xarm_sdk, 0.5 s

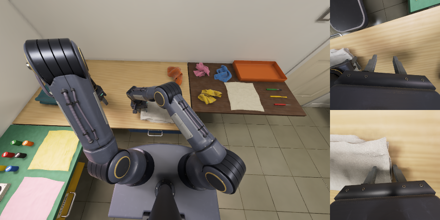R 458 201 776, 0 -8 -100, -7 99 -8, 47. L 420 429 942, 0 0 -100, 33 94 0, 46. Base. Head 3 60. Camera 39 5 1545, 49 2 -87, 5 -100 0
right.set_servo_cartesian([458.4, 201.5, 776.0, -175.7, -0.1, -175.7])
right.set_gripper_position(364)
left.set_servo_cartesian([420.4, 428.8, 941.7, -180.0, 0.2, 160.6])
left.set_gripper_position(357)
base.move(0.0, 0.0, 0.0)
head.move(2.9, 60.3)

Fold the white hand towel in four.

right.set_servo_cartesian([458.6, 198.7, 773.0, -175.7, -0.2, -175.7])
right.set_gripper_position(279)
left.set_servo_cartesian([420.8, 429.0, 941.4, -179.9, 0.1, 160.6])
base.move(0.0, -0.1, 0.0)
head.move(3.1, 60.3)
